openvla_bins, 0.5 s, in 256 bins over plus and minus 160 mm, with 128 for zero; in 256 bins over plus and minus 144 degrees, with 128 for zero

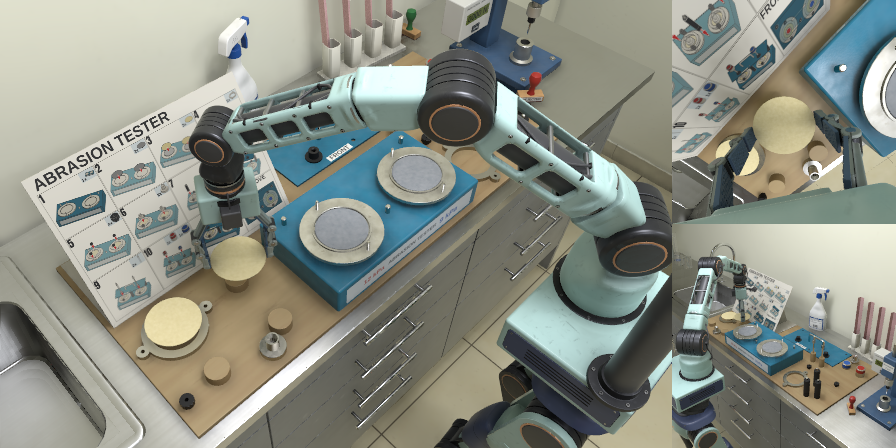R -176 53 1133, -1 64 76, 97 -18 17, 100. Base. Camera 1002, 1 -65 -76

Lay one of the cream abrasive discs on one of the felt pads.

198 88 115 128 128 128 178 128 128 128
